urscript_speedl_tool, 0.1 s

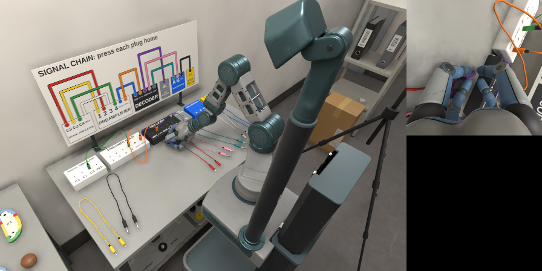R -117 939 922, -68 72 12, -38 -49 79, 23, tips 0 -21 157, 22 0 158, 0 22 157, -21 0 157. Base. Camera 965, 4 70 72, 100 -6 0

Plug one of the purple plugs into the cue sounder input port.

speedl(in_tool([-0.004, 0.000, -0.005, 0.00, 0.00, 0.00]), a=5)
rq_move(218)
set_thumb([0.000, 0.000, 0.000])
set_index([0.000, 0.000, 0.000])
set_middle([0.000, 0.000, 0.000])
set_ring([0.000, 0.000, 0.000])
set_base([0.000, 0.000, 0.00])
